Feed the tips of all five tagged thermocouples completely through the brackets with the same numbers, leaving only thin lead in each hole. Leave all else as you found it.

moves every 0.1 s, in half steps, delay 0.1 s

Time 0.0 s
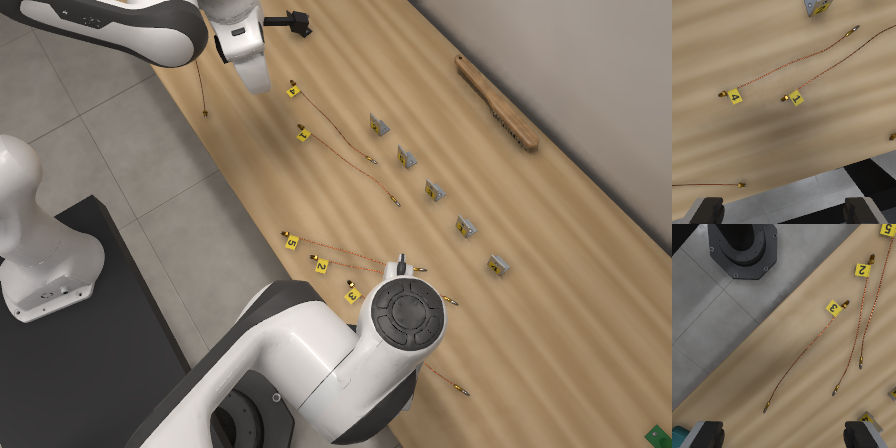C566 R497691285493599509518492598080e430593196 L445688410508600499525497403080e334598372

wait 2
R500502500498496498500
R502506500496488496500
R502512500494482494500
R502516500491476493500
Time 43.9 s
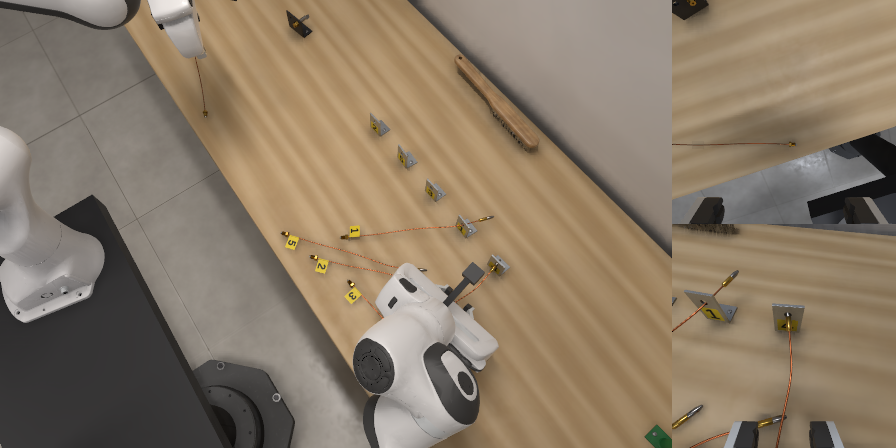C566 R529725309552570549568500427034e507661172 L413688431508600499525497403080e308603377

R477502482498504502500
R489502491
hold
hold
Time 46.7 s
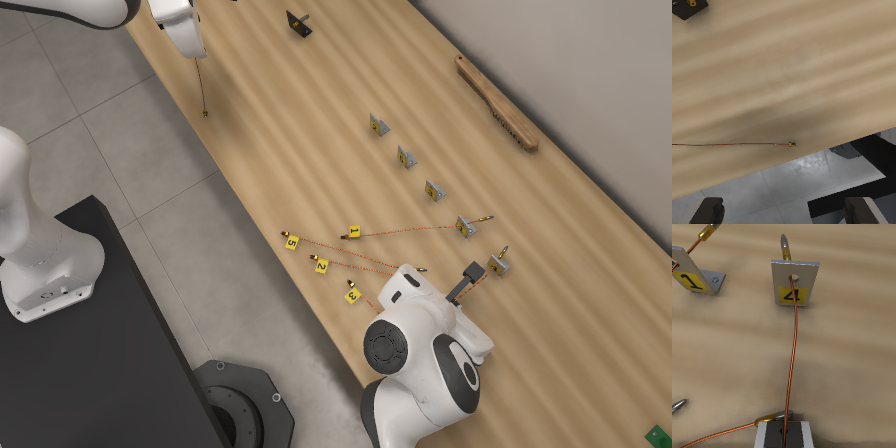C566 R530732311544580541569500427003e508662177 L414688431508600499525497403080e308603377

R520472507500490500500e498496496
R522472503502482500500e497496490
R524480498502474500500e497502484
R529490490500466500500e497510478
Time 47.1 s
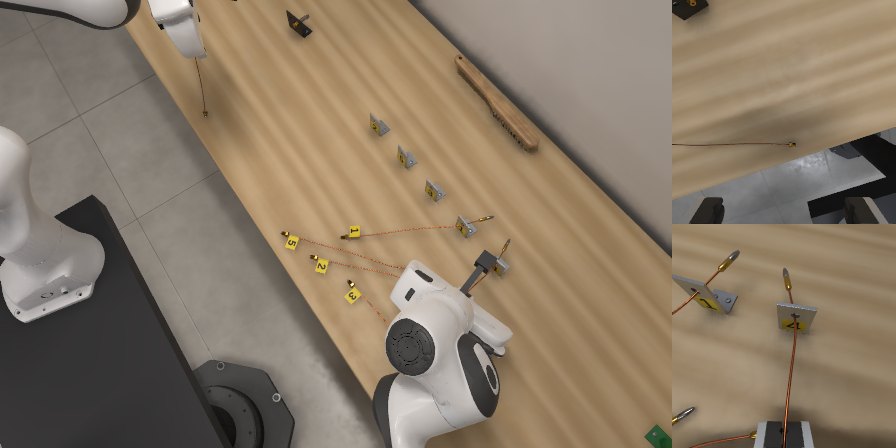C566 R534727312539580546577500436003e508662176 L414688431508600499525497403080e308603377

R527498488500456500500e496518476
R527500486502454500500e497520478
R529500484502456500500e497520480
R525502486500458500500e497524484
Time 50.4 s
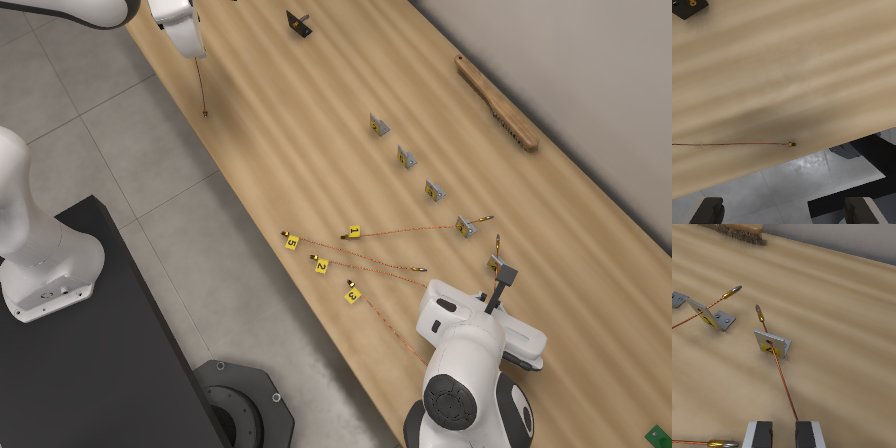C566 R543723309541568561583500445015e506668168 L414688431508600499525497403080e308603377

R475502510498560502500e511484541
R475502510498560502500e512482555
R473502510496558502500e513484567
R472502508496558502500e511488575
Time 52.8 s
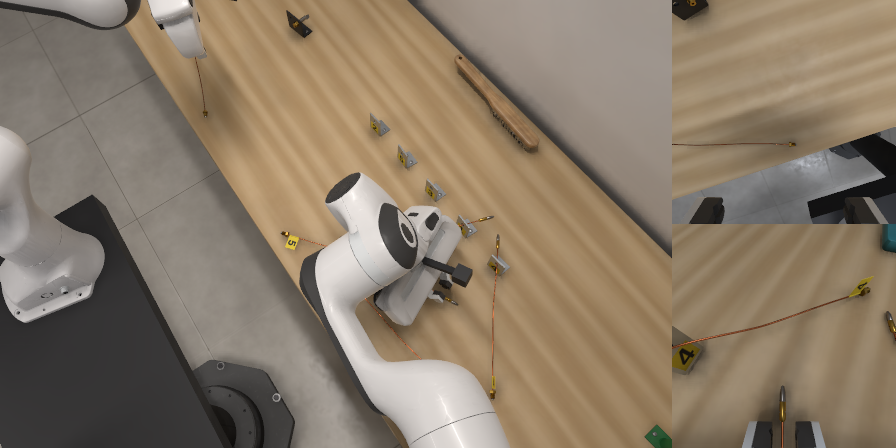C566 R526730314558573463446500416015e506665219 L413688431508600499525497403080e308603377

R508530495e500500498
R500516500e498490502
R500510498e498488502
hold
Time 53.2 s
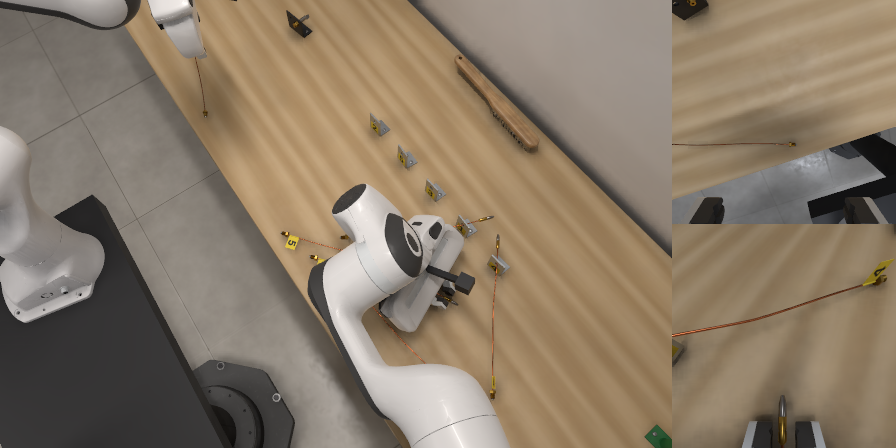C566 R527735313558573463446500416015e506666218 L414688431508600499525497403080e308603377

R500504500
R500504500500500500485
hold
hold
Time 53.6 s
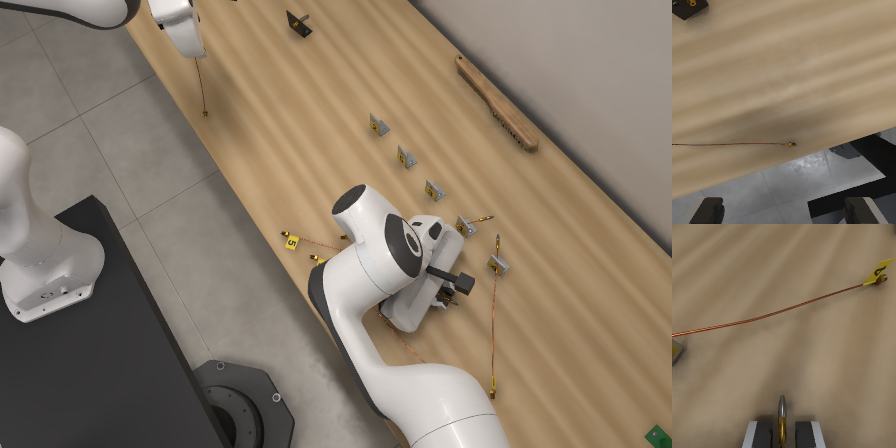C566 R527735313558573463446500416015e506665219 L414688431508600499525497403080e308603377

R500504498
hold
hold
R500488498
R500470498
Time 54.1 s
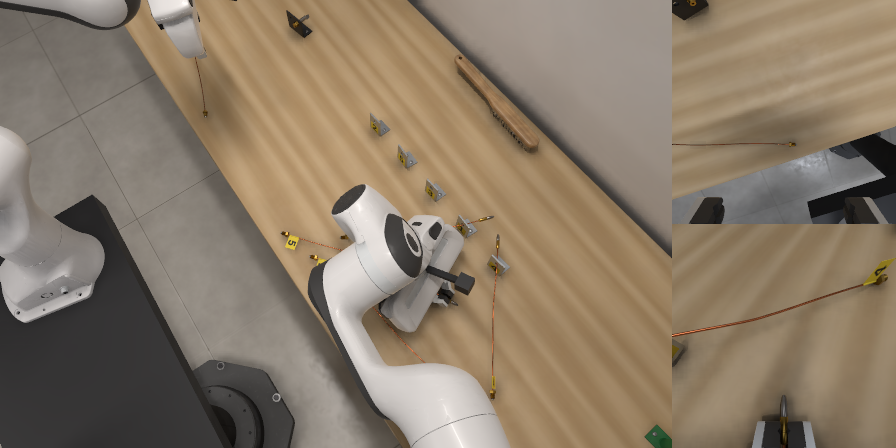C566 R527735313558573464447500415005e506665219 L414688431508600499525497403080e308603377

R502440500e499474492
R500418502e497468490
R500402502e495460492
R496400506500498500500e492458497
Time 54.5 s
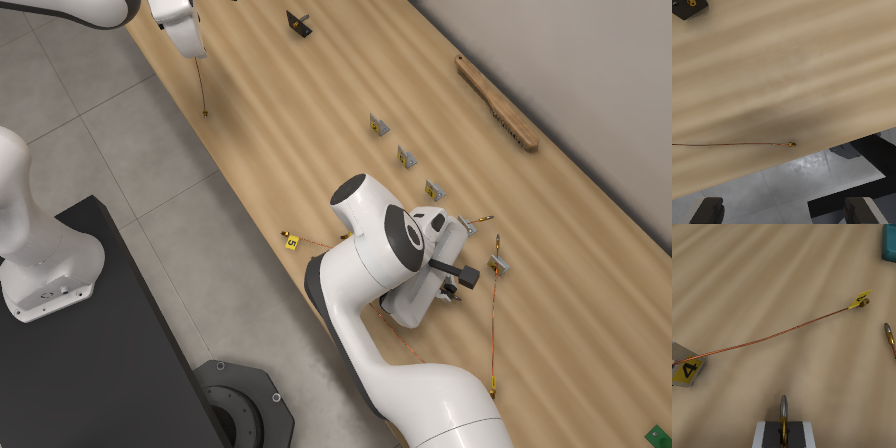C566 R528723313558573464447500415005e506660217 L414688431508600499525497403080e308603377

R490408525500492500500e487462511
R481422547500484500500e484470527
R467452578498474500500e479484546
R461480599500466498500e478498558 L500500500
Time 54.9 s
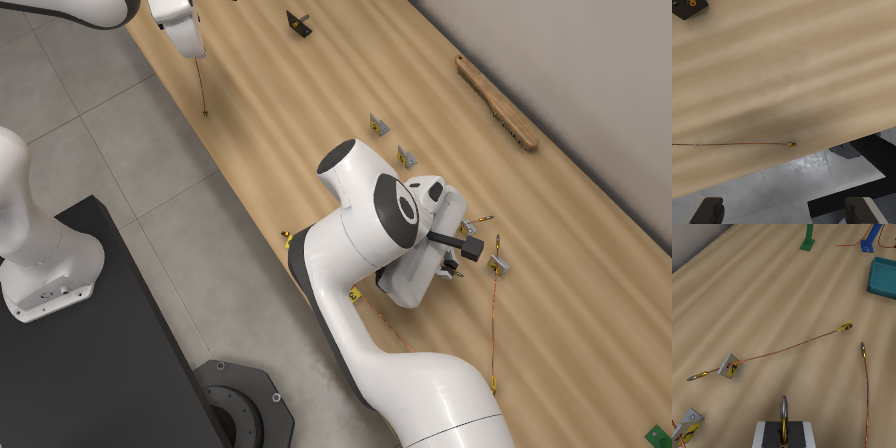C566 R525703319560574468453500412005e503652219 L414688431508600499525497403080e308603377

R455498607500460498500e476506560
R455500609502458500500e476510556
R453500609502460500500e474512554
R453504609502460500500e472514556
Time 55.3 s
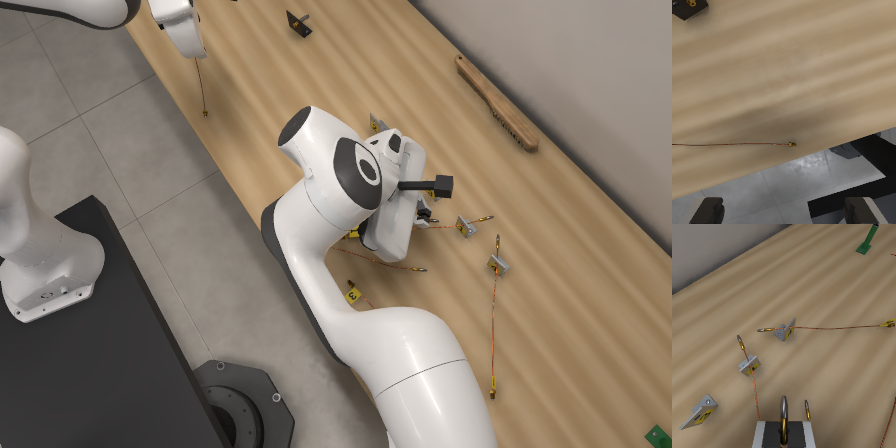C566 R515700341566573485479499402005e498652232 L414688431508600499525497403080e309603377

R451502612502458500500e470516554
R453502609504458500500e467520552
R453502609504460498500e463522553
R453502609502460498500e457526553
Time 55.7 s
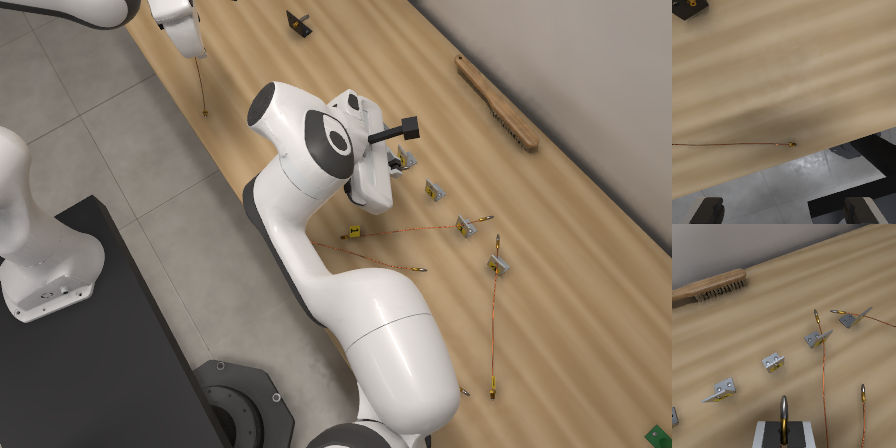C566 R505700366567574506510499400005e490656245 L414688431508600499525497403080e308603377

R449502612502458500500e452528555
R453508607504460500500e447530554
R460526595506464496500e451536545
R465548579505470492500e456544537
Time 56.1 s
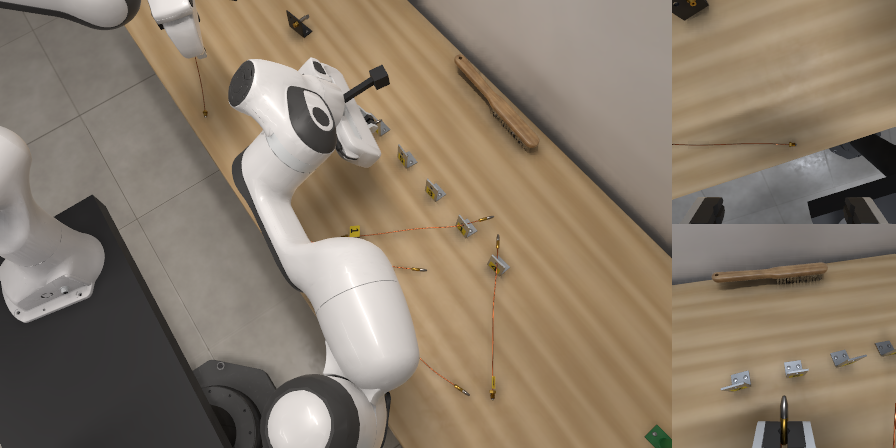C566 R494701390563574526539499408005e478662257 L414688431508600499525497403080e308603377

R479572550507480487500
R491586523509490487500e489528509
R500586506509496487500
R502574500507498489500 L500500500
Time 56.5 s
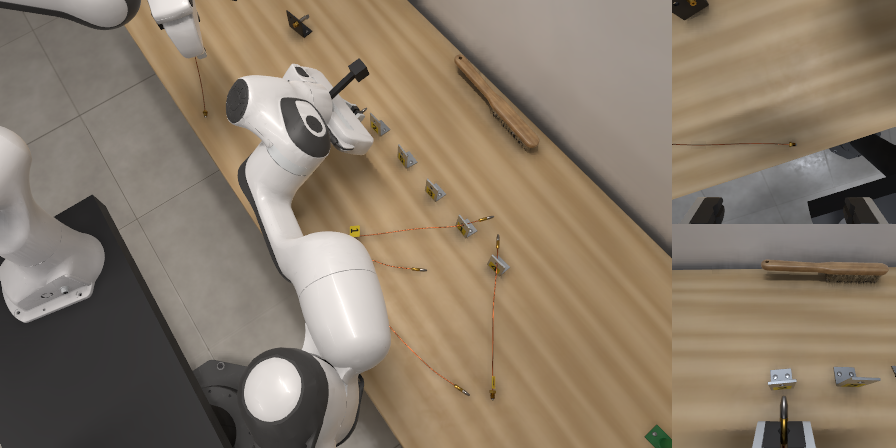C566 R489715401563568538552499415005e471669264 L414688431508600499525497403080e308603377

R500556498e494510504
R502536498502500498500
R500514500
hold
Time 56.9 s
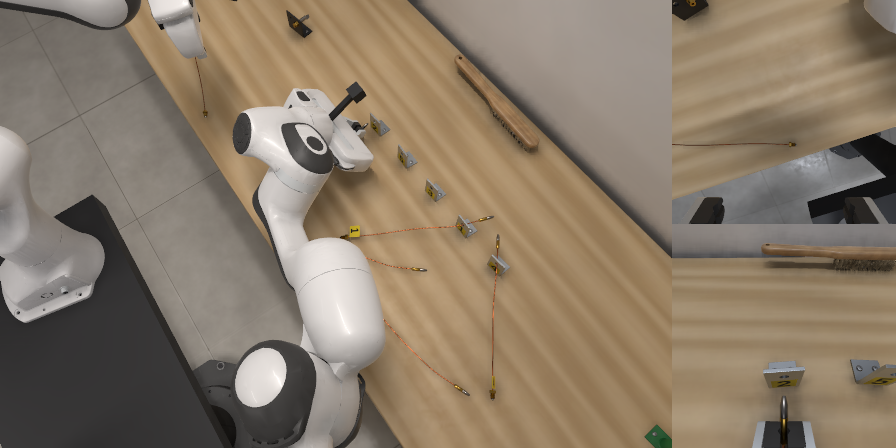C566 R489727401566563541553500415005e470672264 L414688431508600499525497403080e308603377

R500502500
hold
hold
hold
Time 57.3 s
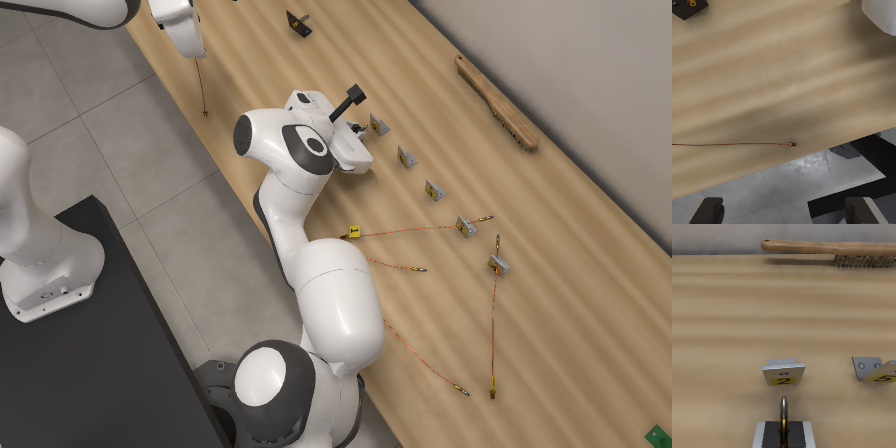C566 R489728401566563541553500415005e470673264 L414688431508600499525497403080e308603377

hold
R502500502498500502500
R504500502496500506500
R506502504497500508500
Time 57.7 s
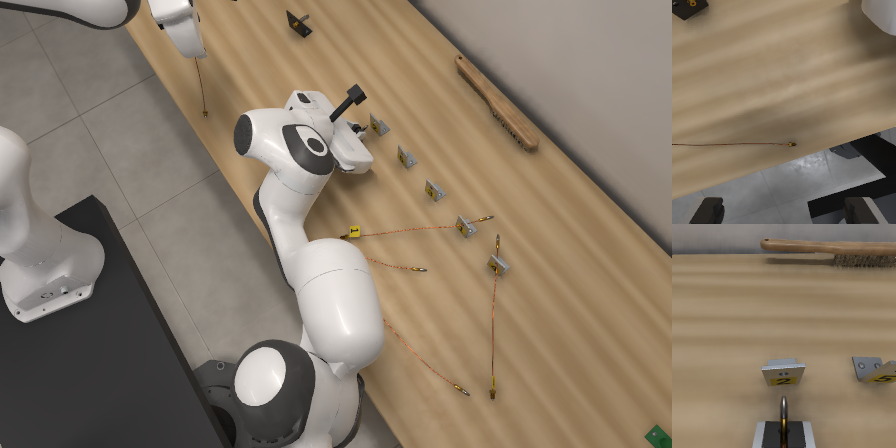C566 R489728401566563540553500415005e469673265 L414688431508600499525497403080e308603377

R508502505497500508500
R506502506496500506500
R506500504496500506500
R508500503496500504500
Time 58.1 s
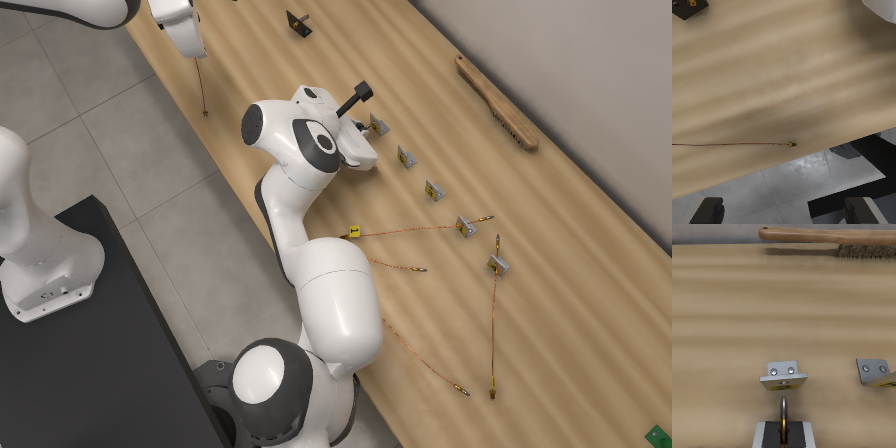C566 R491728402562569538553500415005e468674266 L414688431508600499525497403080e308603377

R510498505
R506498506
R506496506
R508496505
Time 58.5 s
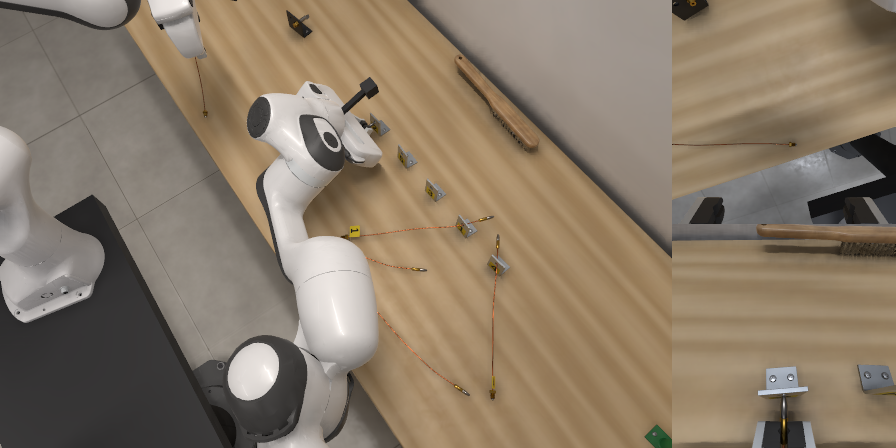C566 R493728403560571537553500415005e465676267 L414688431508600499525497403080e308603377

R508496505
R506498504500500500530
R502500502
hold
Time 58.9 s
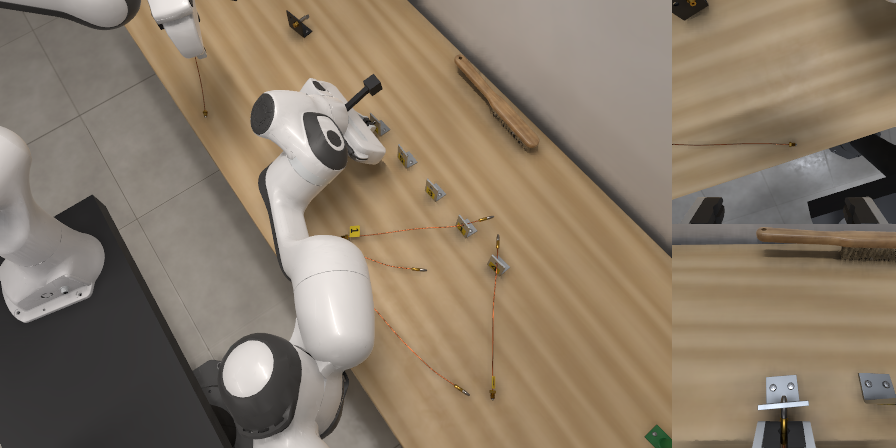C566 R494727404560571537553500415005e464676268 L414688431508600499525497403080e308603377

hold
hold
hold
hold
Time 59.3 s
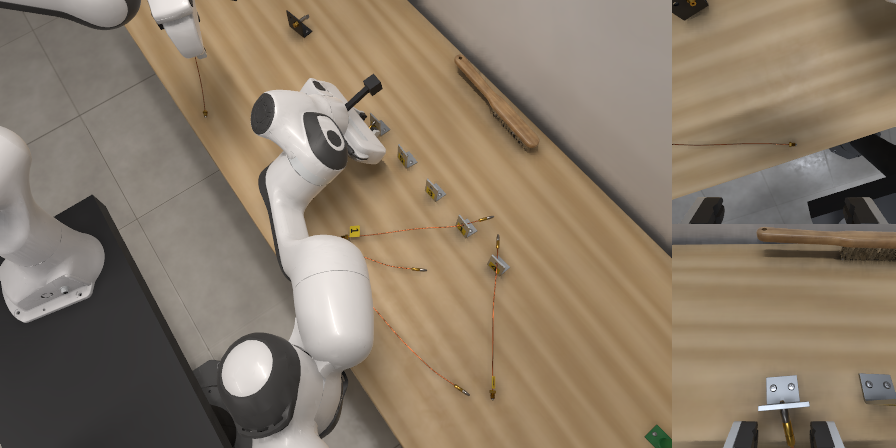C566 R494727404560571537553500415035e463677268 L414688431508600499525497403080e308603377

hold
R494502494502496500500
R487508487502490498500
R482512475502484496500
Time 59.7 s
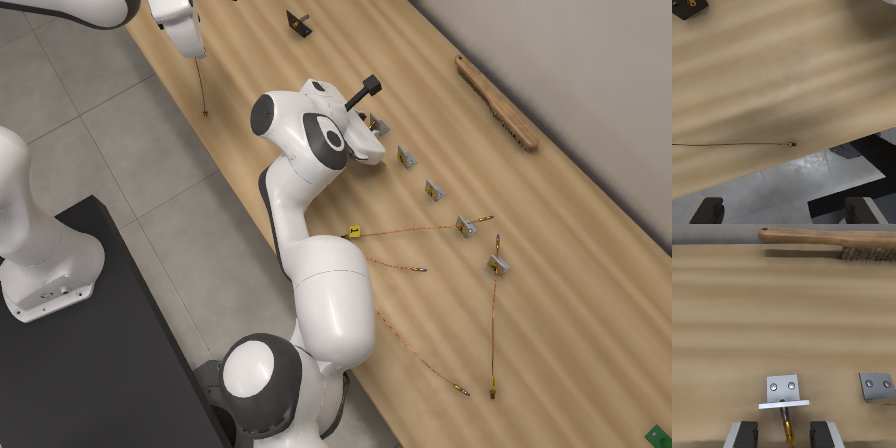C566 R493728404560570538554500416035e465676267 L414688431508600499525497403080e308603377

R474518470504480496500
R474520464506478496500e559484458
R474520466504478496471e551488460
R478514473504482496500
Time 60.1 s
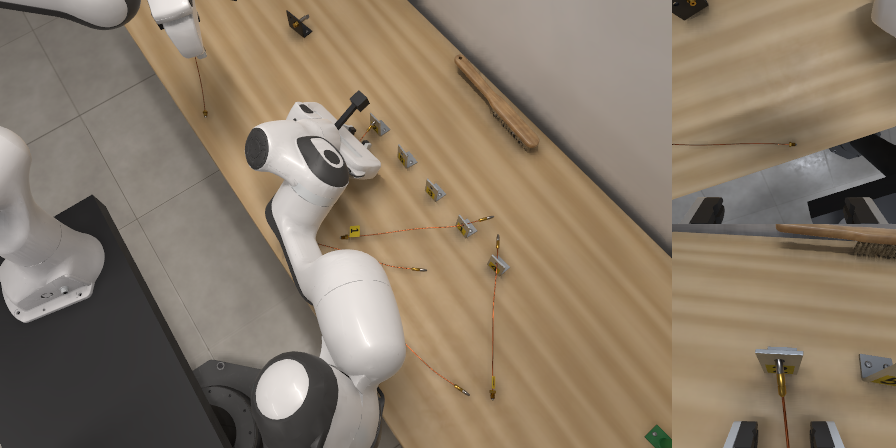C566 R488731398557566549565500424035e478671259 L414688431509600499525497403080e308603377

R483510483502488498500
R493506490500496500500
R502500498500504500500
R500500500500508500500
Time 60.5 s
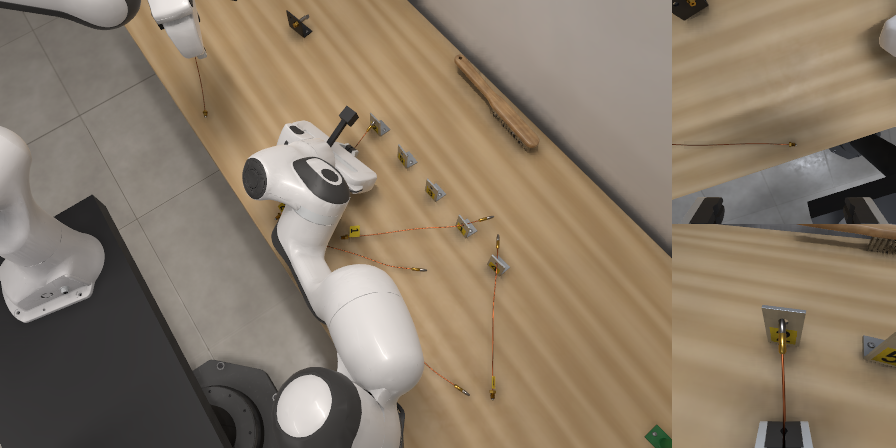C566 R485733393554564555572500430002e483669255 L414688431508600499525497403080e308603377

R498502500500508500500
R500500500500508500500
R502500500498510500500
R502498506500512500500
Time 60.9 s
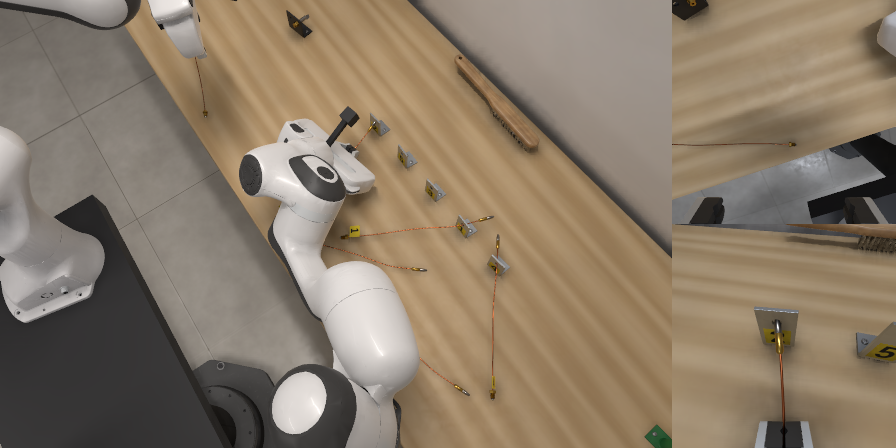C566 R485733393557564552567500426002e482669256 L414688431508600499525497403080e308603377

R507494512500514500500
R513494515500514500500
R515492519500512500500
R517492521500510500500
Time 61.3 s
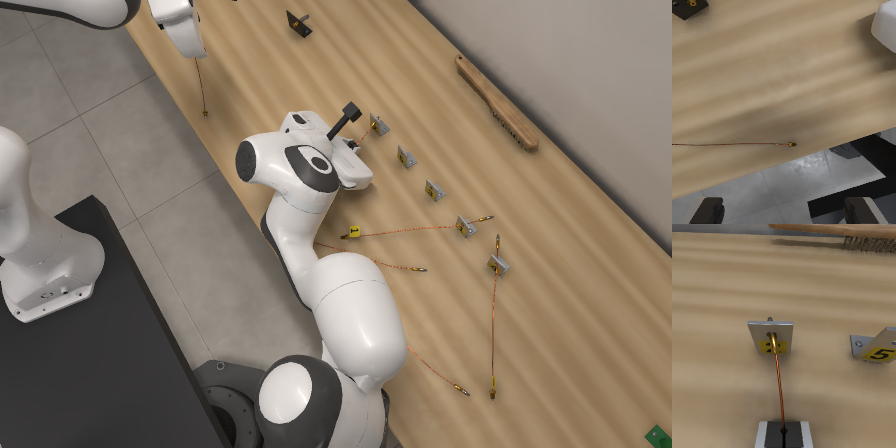C566 R487732396561564546560500420002e477670259 L414688431508600499525497403080e308603377

R519492519500508500500
R521494519500506500500
R521494519500506500500e477520514
R517494517e477520514
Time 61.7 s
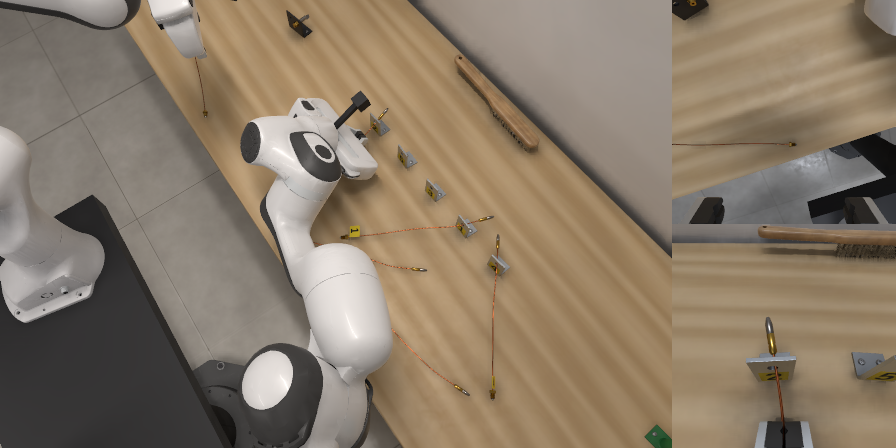C566 R491731400564565542554500416002e471673263 L414688431508600499525497403080e308603377

R517496515500504498520e477516514
R511496509
hold
R502500500502500500500
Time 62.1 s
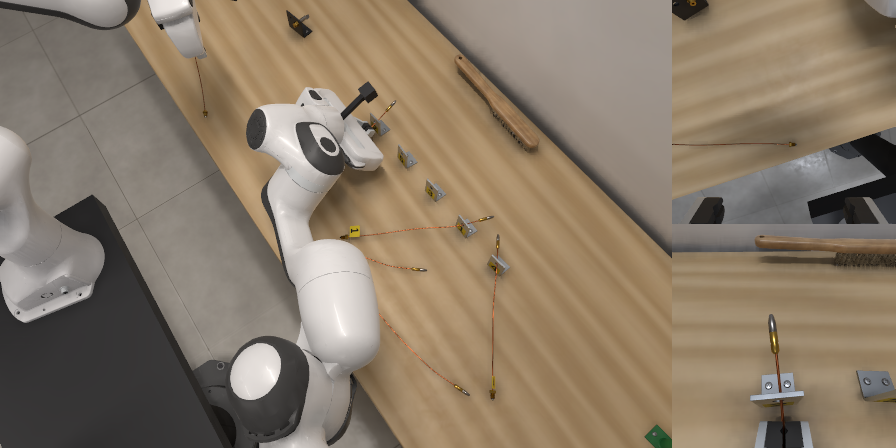C566 R494729403565565539552500415003e466676266 L414688431508600499525497403080e308603377

hold
hold
hold
hold
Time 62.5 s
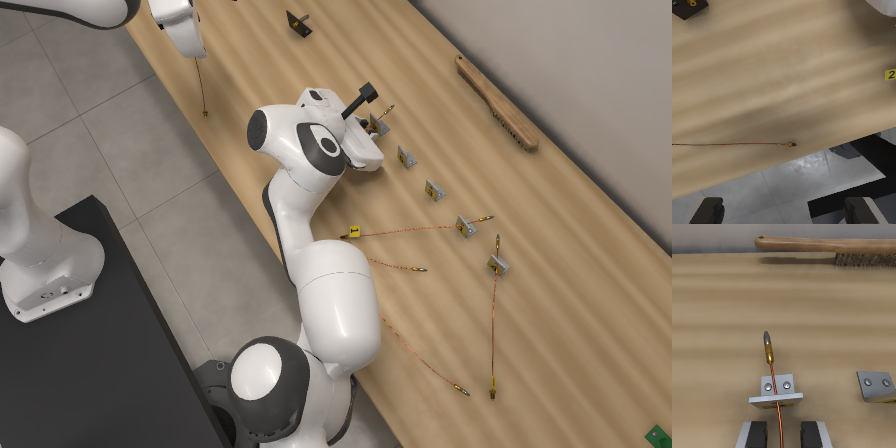C566 R494730403565564540552500415022e467676266 L414688431508600499525497403080e308603377

R498484498500500500493
R495468492
R498460470500506502500
R506468441496514504500
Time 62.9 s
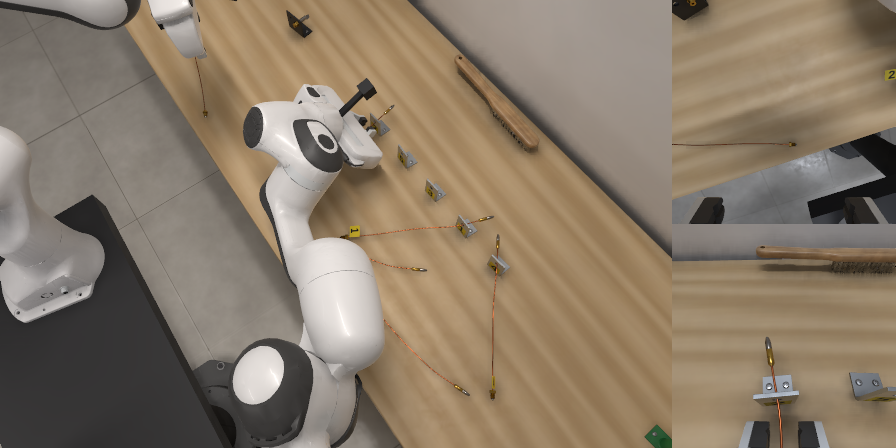C566 R493724400566564539550501414015e471671263 L414688431508600499525497403080e308603377

R518482413496520506500e567448447
R523498390495524508500e572454435
R530508378495528510500e567458429
R528506378495530510500e557460430
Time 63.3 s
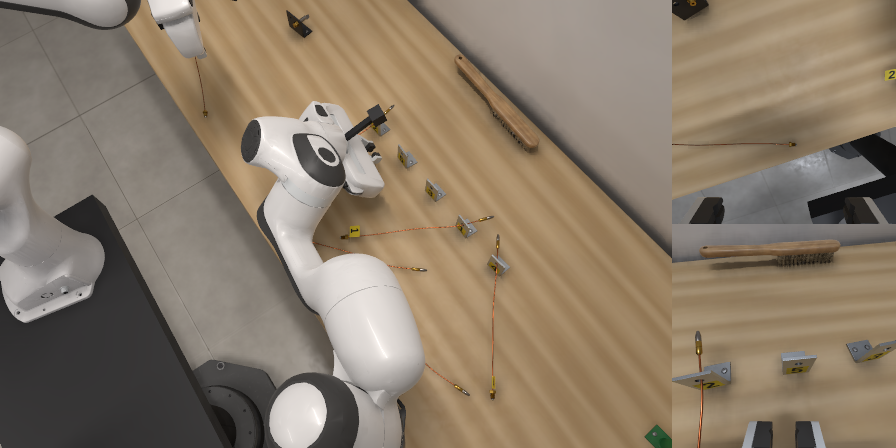C566 R497722381568568528538501407015e483662254 L414688431508600499525497403080e308603377

R528506378495530510500e549464431
R528506378495530510500e543466429
R528506378495530510500e539470425
R526506380497528510500e533474426
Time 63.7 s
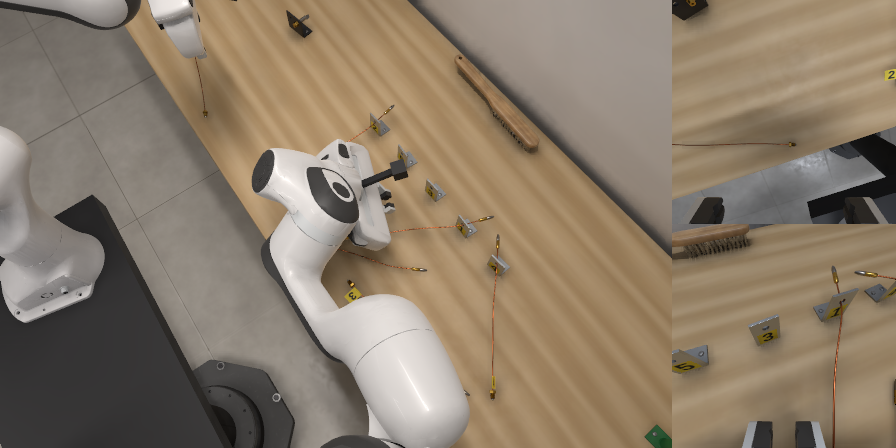C566 R503723354568573512517501401015e495654238 L414688431508600499525497403080e308603377

R525506392497526510500e527478430
R520506408497522508500e520484443
R514504435498516506500e513488459
R509502459498512504500e506494474
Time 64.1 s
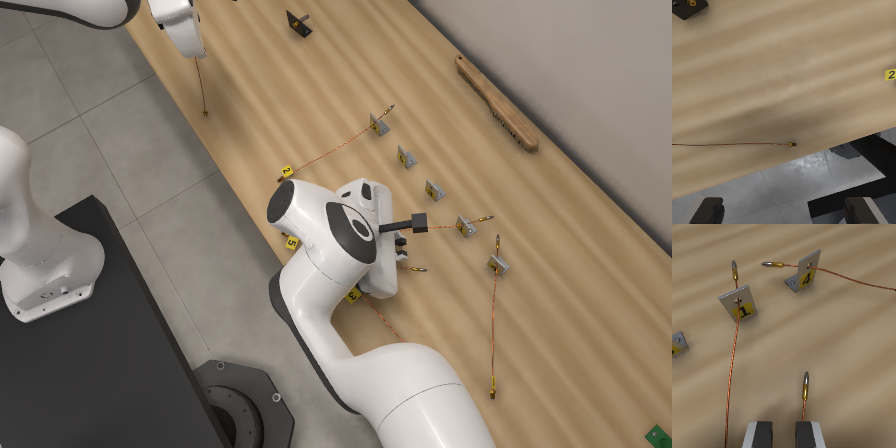C566 R508724332564577501500501400015e501648222 L413688431508600499525497403080e308603377

R505502482
hold
R500500498
hold
R502502500
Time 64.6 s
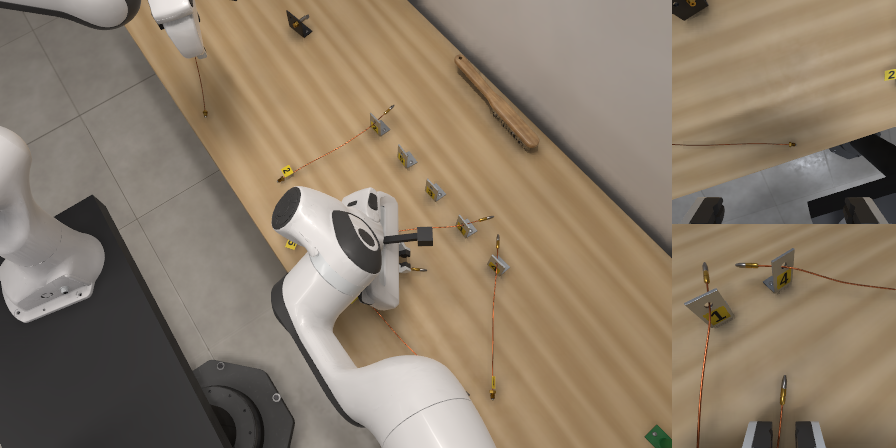C566 R509724328563578498496500400015e502647218 L414688431508600499525497403080e308603377

R506510500500502500500
R510522499
R518534499500502500500
R522542499500504500500
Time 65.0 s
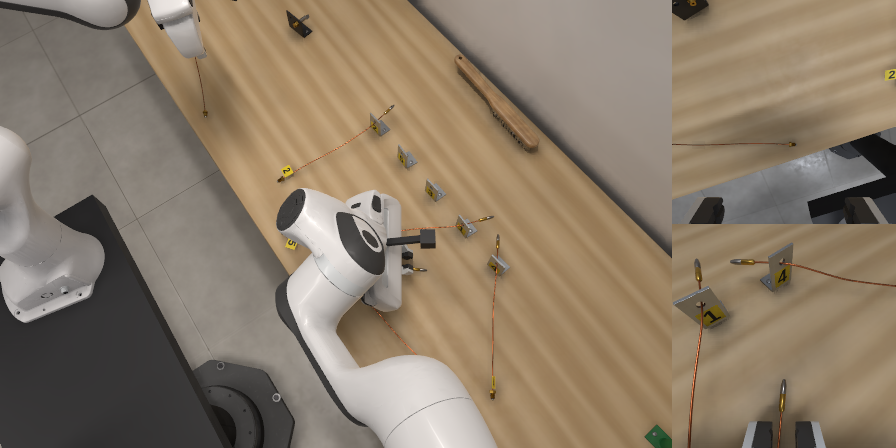C566 R511728328563578497495500400015e502648219 L414688431508600499525497403080e308603377

R516538501e506524506
R506528500
R502518500
R500510500
